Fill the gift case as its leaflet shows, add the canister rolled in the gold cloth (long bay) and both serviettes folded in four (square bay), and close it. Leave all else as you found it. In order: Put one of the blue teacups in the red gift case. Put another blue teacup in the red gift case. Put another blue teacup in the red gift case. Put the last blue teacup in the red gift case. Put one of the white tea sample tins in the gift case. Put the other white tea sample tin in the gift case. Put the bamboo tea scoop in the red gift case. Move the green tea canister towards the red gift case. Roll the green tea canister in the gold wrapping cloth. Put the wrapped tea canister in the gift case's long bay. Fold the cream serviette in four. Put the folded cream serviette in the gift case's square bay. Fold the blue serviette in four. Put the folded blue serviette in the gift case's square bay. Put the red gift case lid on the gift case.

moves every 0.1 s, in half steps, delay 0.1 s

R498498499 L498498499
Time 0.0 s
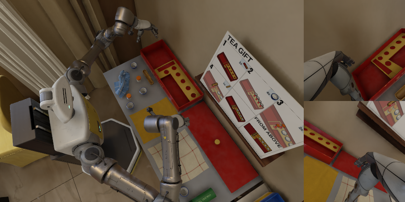C566 R515742320500600500593500536104t509490633i525612635m507613635r489613631e501713226 L478730455500600500407500464104t509510633i525388635m506387635r489387631e403746471

E497490
E490464
E481431
E473402
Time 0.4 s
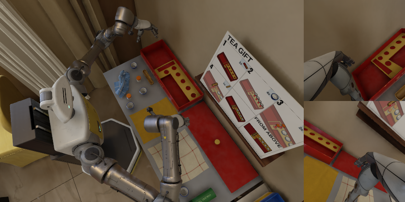C566 R515742320500600500593500536104t509490633i525612635m507613635r489613631e501713226 L478730455500600500407500464104t509510633i525388635m506387635r489387631e403746471

E469389
E471395
E478421
hold
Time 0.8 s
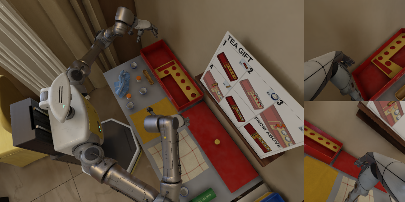C566 R515742320500600500593500536104t509490633i525612635m507613635r489613631e501713226 L478730455500600500407500464104t509510633i525388635m506387635r489387631e403746471

hold
L498498498
hold
hold
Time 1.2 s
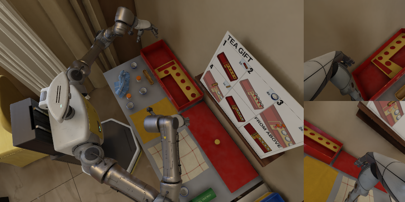C566 R515742320500600500593500536104t509490633i525612635m507613635r489613631e501713226 L478730455500600500407500464104t509510633i525388635m506387635r489387631e403746471

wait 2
E503507
E513530
E528562
E542592
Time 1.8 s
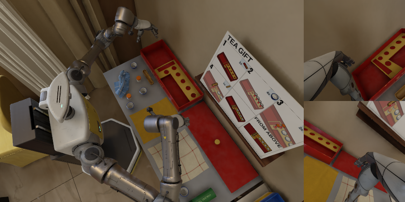C566 R515742320500600500593500536104t509490633i525612635m507613635r489613631e501713226 L478730455500600500407500464104t509510633i525388635m506387635r489387631e403746471

E548605
E545598
E532571
hold
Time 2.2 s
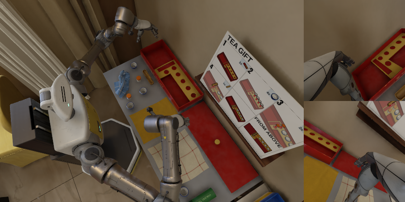C566 R515742320500600500593500536104t509490633i525612635m507613635r489613631e501713226 L478730455500600500407500464104t509510633i525388635m506387635r489387631e403746471

hold
hold
hold
hold
hold
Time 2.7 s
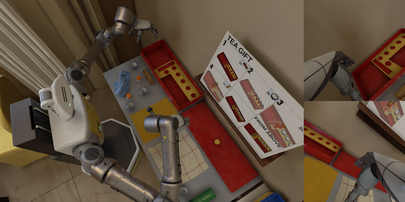C566 R515742320500600500593500536104t509490633i525612635m507613635r489613631e501713226 L478730455500600500407500464104t509510633i525388635m506387635r489387631e403746471

hold
B497496504
B491484513
B484470524
B479461532
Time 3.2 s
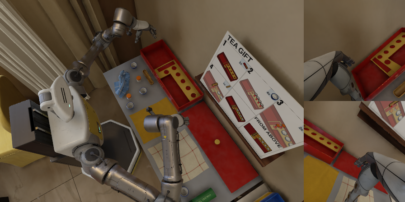C566 R515742320500600499592501539104t509490633i525612635m507613635r489613631e502713225 L474730454500600499408499461104t509510633i525388635m506387635r489387631e400745469

B477458535
B479461532
B485471525
B493485513
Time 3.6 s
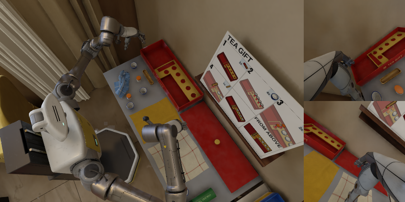C566 R512742312500600500588500547104t509490633i525612635m507613635r489613631e508713219 L458729442500600500412500453104t509510633i525388635m506387635r489387631e383746451

hold
hold
hold
hold
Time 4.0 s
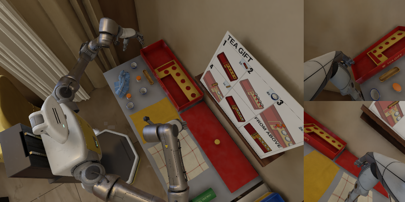C566 R512743313500600500587500549104t509490633i525612635m507613635r489613631e510713218 L457730442500600500413500451104t509510633i525388635m506387635r489387631e380746447

hold
hold
hold
hold
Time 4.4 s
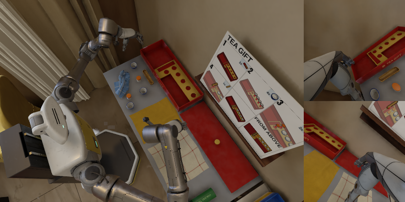C566 R512742312500600500587500548104t509490633i525612635m507613635r489613631e510713218 L457729441500600500413500451104t509510633i525388635m506387635r489387631e380746447

hold
hold
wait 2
R498500499e500498500 L498500499e498500499
Re500496500 Le497498498
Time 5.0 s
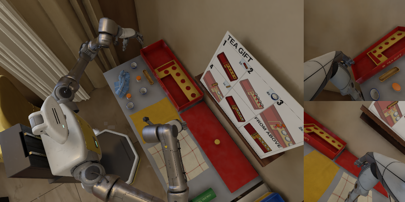C566 R512742312500600500587500549104t509490633i525612635m507613635r489613631e510713218 L457730442500600500413500451104t509510633i525388635m506387635r489387631e380746447

Re501494498 Le495496497
Re501494498 Le495496497
Re501492498 Le493496496
Re501490498 Le493494496
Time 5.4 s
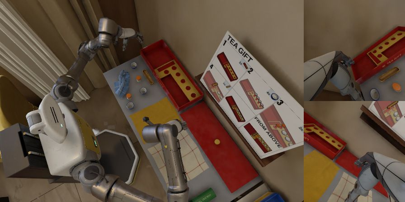C566 R512743312500600500587500549104t509490633i525612635m507613635r489613631e510711217 L456730442500600500413500451104t509510633i525388635m506387635r489387631e378745447

Re501488498 Le491492495
Re499488497 Le490492494
Re499486497 Le488490493
R499500497e499486497 Le488492493
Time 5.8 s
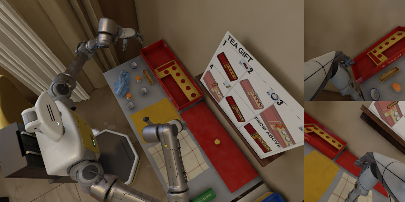C566 R512742312500600500587500549104t509490633i525612635m507613635r489613631e510708217 L457730442500600500413500451104t509510633i525388635m506387635r489387631e376743446

Re499484497 Le488490493
Re499484497 Le486488492
Re499482497 L498500499e484486491
Re499482497 Le485486489
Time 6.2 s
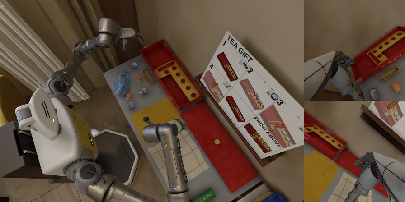C566 R512743312500600500587500548104t509490633i525612635m507613635r489613631e510704216 L457730442500600500413500451104t509510633i525388635m506387635r489387631e373740445

Re498482499 Le485486489
Re498482499 Le485486489
R498500499e498484499 Le487486490
Re498484499 Le488486489
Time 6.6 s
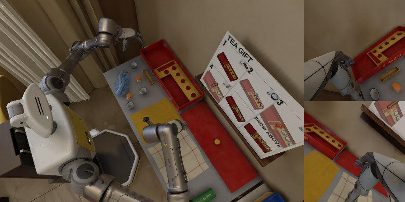C566 R512743312500600500587500549104t509490633i525612635m507613635r489613631e509700215 L457730442500600500413500451104t509510633i525388635m506387635r489387631e369737442

Re498484499 Le486484488
Re498482499 Le486482488
Re498482499 Le486482488
Re498482499 Le486482488
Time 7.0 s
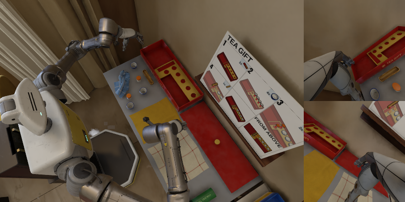C566 R512743312500600500587500549104t509490633i525612635m507613635r489613631e509696214 L457730442500600500413500451104t509510633i525388635m506387635r489387631e365734440

Re497484501 Le488482489
Re497486501 Le489482487
Re496484500 Le489480487
Re496482500 Le489480487
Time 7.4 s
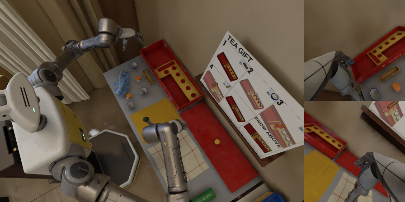C566 R512743312500600500587500549104t509490633i525612635m507613635r489613631e508691214 L457730442500600500413500451104t509510633i525388635m506387635r489387631e361728437

Re496484500 Le489480487
Re496484500 L497498496e489480487
R498496499e495484502 Le492480486
Re495484502 Le492480486
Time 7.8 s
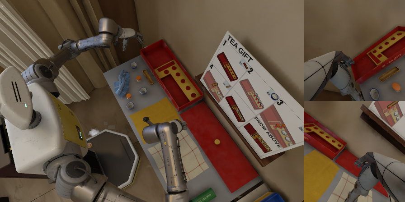C566 R512743312500600500587500548104t509490633i525612635m507613635r489613631e507688214 L457730442500600500413500451104t509510633i525388635m506387635r489387631e359725435

Re497486501 Le492482489
Re497488501 L498498499e496486491
Re497490501 Le498488492
Re497492501 Le498488495
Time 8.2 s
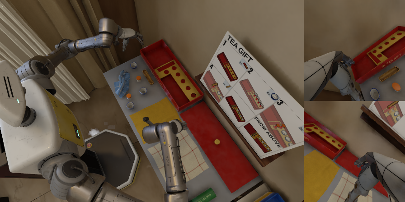C566 R512743312500600500587500549104t509490633i525612635m507613635r489613631e506684214 L457730442500600500413500451104t509510633i525388635m506387635r489387631e356721432

Re497494501 Le498490495
hold
Re499496502 Le501494498
L499496497
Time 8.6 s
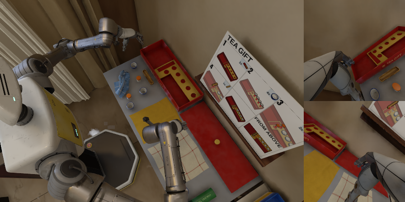C566 R512743312500600500587500549104t509490633i525612635m507613635r489613631e506683214 L456730442500600500413500451104t509510633i525388635m506387635r489387631e355719431

hold
hold
hold
E500502
E500515
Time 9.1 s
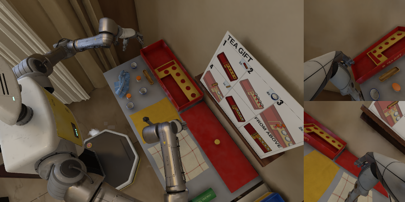C566 R512743312500600500587500549104t509490633i525612635m507613635r489613631e506683214 L457730441500600500413500451104t509510633i525388635m506387635r489387631e355719431

E500530
L498498499 E500535
E500526
hold
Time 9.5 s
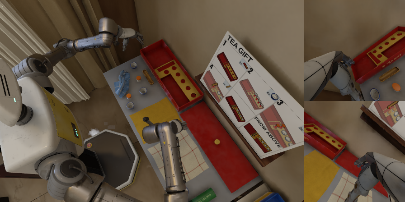C566 R512742312500600500587500549104t509490633i525612635m507613635r489613631e506683214 L457730442500600500413500451104t509510633i525388635m506387635r489387631e355719431

hold
hold
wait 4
Li498500500m499510500r500504501
Li495500500m499537491r499525499
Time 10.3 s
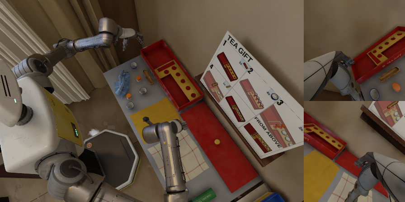C566 R512742312500600500587500549104t509490633i525612635m507613635r489613631e506683214 L457730442500600500413500451104t509510633i525388635m506388635r489387631e355719431

Li493500500m499558467r499561478
Li494500500m501550450r500562450
Lr502537445
Lm501506482r502509464
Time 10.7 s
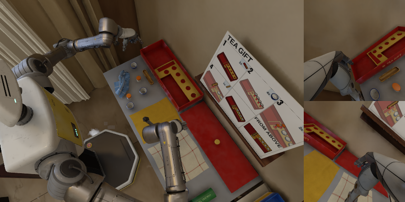C566 R512742312500600500587500549104t509490633i525612635m507613635r489613631e506683214 L457730442500600500413500451075t509510633i518388635m506450594r488454595e355719431

Lm501502493
Lm500501495r500500496
hold
Ri499500500m500498500
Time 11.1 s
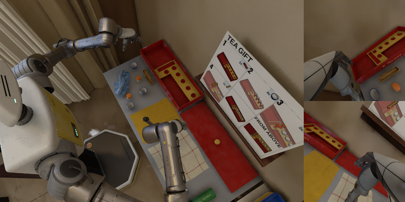C566 R512742312500600500587500549104t509490633i525612635m507613635r489613631e506683214 L457730442500600500413500451073t509510633i517388634m507453581r489456572e355719431

Ri497500500m499479498r499489501
Ri494500500m498453484r499455493
Ri493500500m500442458r500437468
Rm501459454r501447444
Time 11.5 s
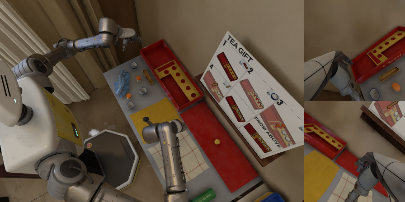C566 R512742312500600500587500548082t509490633i519612635m505564617r487567622e506683214 L457730442500600500413500451073t509510633i517388634m507453580r489456572e355719431

Rm502483468r502477450
hold
Rm500499493
Rm500500495r500500498
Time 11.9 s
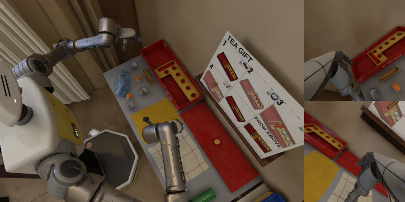C566 R512742312500600500587500549073t509490633i517611635m507547585r489544573e506683214 L457730442500600500413500451073t509510633i517388634m507453580r489456572e355719431

hold
hold
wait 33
R498498495t500502501i499500500 L497500498t500498501i499502501
R502502480t501506501i499496501 L497506498500498500500t501494501i500508501
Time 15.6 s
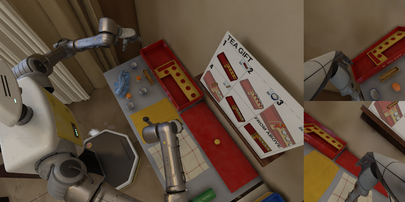C566 R512742312500600500587500549073t509490633i517610635m507547580r489543572e506683214 L457730442500600500413500451073t509510633i517388634m507453580r489456572e355719431

R505506462500502500500t501509501i499493501 L495514497500494500500t502491501i500512501
R510512437500504500500t501510500i500490500 L492526498500490500500t502490500i500512500
R513516420500506500500i500490499 L492534498500488500500i500510500
R514516414500506500500i500491499 L492538498500488500500i500505500
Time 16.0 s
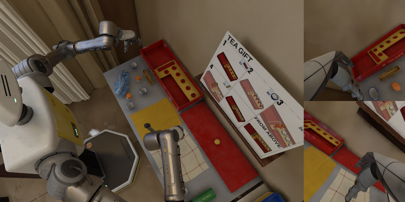C566 R514745302500600500588500547057t510501636i516600636m507547580r489543572e503680206 L456734442500600499415500447055t510499636i516402635m507453580r489456572e354721429

R516516415500506500500t500502499i500496500 L491540500503488499500t501498499i500505500
R516518415500506500500t500503500i500496500 L491540500503486499500t501496500
R516518415500506500500t501505500 L491540500500486500500t501495500
R514516414500506500500 L492540498500488500500t501496500
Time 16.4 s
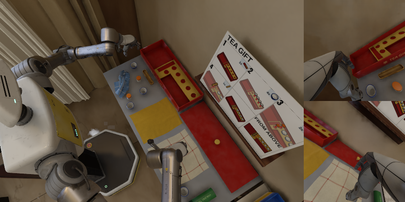C566 R517749284500600500590500543050t511504634i516593635m507547580r489543572e494672191 L454743442500600500421500439048t511495634i516408635m507453580r489456572e352726425

R514516414500506500500t500504500 L491540500500488500500t501496500
R513518416500506500500t500501500i500498500 L491538500500486500500t500497500i500505500
R516518415500506500500t500506500i501493500m500500498r500500499 L491538500500486500500t500499500i500501500
R516516415500506500500t500502500i500500501m500500499r501500500 L491540500502488501500t500499500i500499500
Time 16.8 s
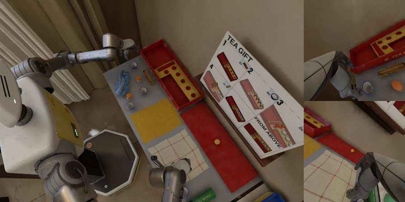C566 R521753266500600500592500539045t512508634i516591635m507547580r489543572e485662180 L453752441500600499427499431042t512491634i516411635m507453580r489456572e351731420

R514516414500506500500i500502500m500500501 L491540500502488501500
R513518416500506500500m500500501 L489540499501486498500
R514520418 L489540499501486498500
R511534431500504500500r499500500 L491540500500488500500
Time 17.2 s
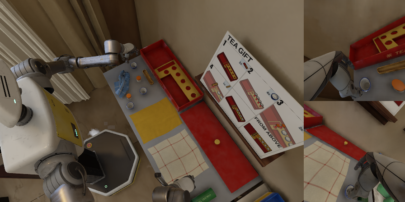C566 R524757247499600500594500535043t512510634i516591635m507547580r490543571e477653174 L451761441500600500434500425043t512490634i516408635m507453580r489456572e350735415

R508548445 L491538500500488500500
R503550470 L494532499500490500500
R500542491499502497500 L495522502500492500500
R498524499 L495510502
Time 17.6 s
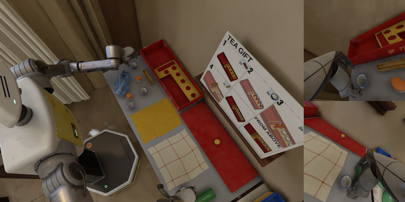C566 R526767237499600500594501534043t512510634i516591635m507547580r489543571e475654173 L450768441500600500441500420043t512490634i516408635m507453580r489456572e349739410

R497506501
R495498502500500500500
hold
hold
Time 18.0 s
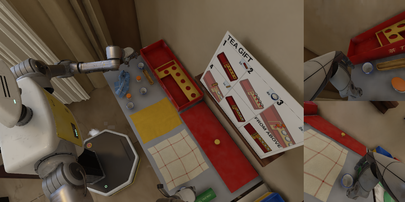C566 R526769237500600500594500533043t512510634i516591635m507547580r489543571e476657173 L449769441500600500442500419043t512490634i516408635m507453580r489456572e349739409

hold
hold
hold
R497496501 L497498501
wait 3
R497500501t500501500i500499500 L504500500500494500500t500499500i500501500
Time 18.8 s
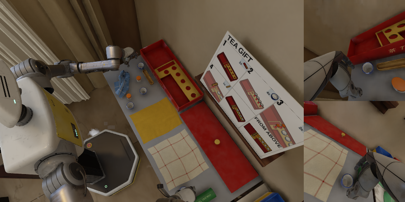C566 R526769237500600500594500533043t512510634i516591635m507547580r489543571e476657173 L449769441500600500441500419043t512490634i516408635m507453580r489456572e349739409

R496504503i500496500 L512500500500486500500t500498500i500504500
R498510503t500508500i501490500m500500497r500500498 L522500498500478500500t500492500i500511500m500500498r500500498
R501514503t500501500i500500501m500501500r501500500 L529500498503472499500t500499500i499500500m500499500r501500500
R500516500i500503500m500500501 L531502497502470501500i500497500
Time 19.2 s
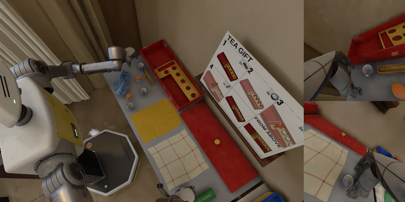C566 R526770238500600500594500533039t512512634i516587635m507547580r489543571e476658173 L452769441500600499450500414038t512488634i516413635m507453580r489456571e354741407

R497516501r500500501 L530502496500470500500m500500501r500500501
R497516501 L529502498500470500500e559504485
R497514501 L526504499502472501500
R497514501 L521514500502478501500
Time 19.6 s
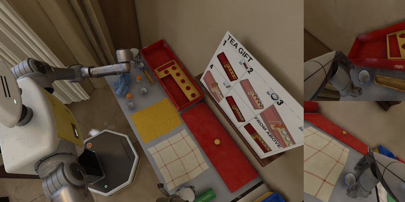C566 R526774238500600500594500533041t512512634i516590635m507547580r489543571e477661173 L459770441500600500470500404040t512488634i516410635m507453580r489456571e367743403

R497516501 L513526501501486498500
R497514501 L506532501501494498500
R497514501 L500536500
R496510503 L498530499
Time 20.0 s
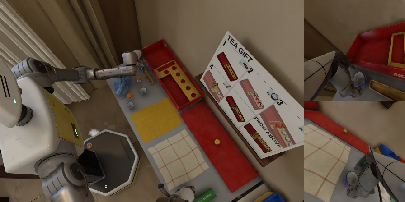C566 R526778238500600500594500533041t512512634i516590635m507547580r489543571e477665174 L463775441500600500482500402041t512488634i516410635m507453580r489456571e373744400

R497508501 L497522501
L497510501
hold
hold
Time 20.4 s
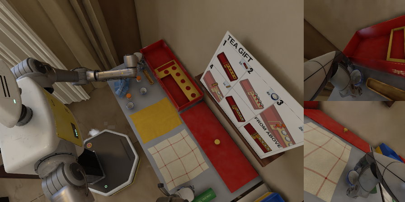C566 R526780238500600500594500533041t512512634i516590635m507547580r489543571e477667174 L463780441500600501481501402040t512488634i516410635m507453580r489456571e372745398

hold
Rt501503500i500496500 Lt501497500i500504500
Rt501504500i500495500 L497500501t501495500i500505500
Ri500495500 Li500505500
Ri500495500 Li500505500
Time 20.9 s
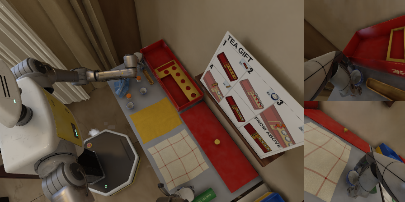C566 R526780238500600500594500533037t513514634i516587635m507547580r489543571e477667174 L463780441500600501481501402036t513486634i516414635m507453580r489456571e372745398

Rt500501500i500495500 Li500505500
Rt500501500i500496500 Lt500499500i500505500
Rt501502500i500495500 Lt501498500i500505500
Rt501503500 Lt501497500i500505500
